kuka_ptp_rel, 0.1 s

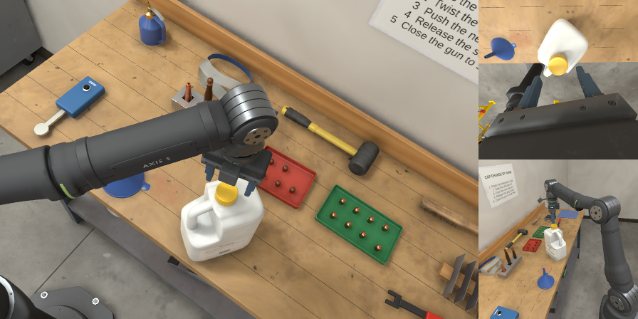R joints 37 30 49 0 101 129, 487 -349 319, 0 0 -100, 24 -97 0, 69. Camera 162 -475 1009, 47 17 -86, 56 -82 14

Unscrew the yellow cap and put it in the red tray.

PTP_REL {A1 -0.03, A2 -0.07, A3 1.00, A4 0.00, A5 -0.93, A6 0.02}
